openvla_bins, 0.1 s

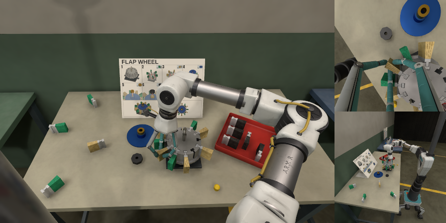R -26 165 784, -13 77 63, 84 -25 48, 17, tips 0 -16 200, 13 7 200, -13 7 200. Base. Camera 752, 1 -72 -69

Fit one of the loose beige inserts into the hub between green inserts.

128 128 128 128 128 128 4 128 128 128 128 128 128 128 128 128 128 128 128
